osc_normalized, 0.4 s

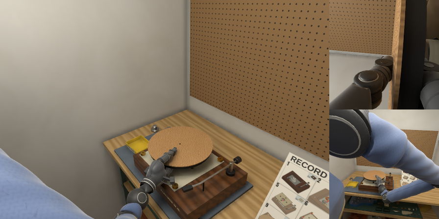R 719 -381 183, 98 16 10, 10 2 -99, 12, tips 0 6 183, 15 40 192, -15 40 192. Base. Camera 121 -862 796, 67 58 -47, 63 -77 -5

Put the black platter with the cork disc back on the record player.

[-0.002, -0.013, -0.056, 0.007, 0.007, 0.001, 1.00, 0.000, 0.000, 0.000, 0.000, 0.000, 0.000, 0.000, 0.000, 0.000, 0.000, 0.000, 0.000]
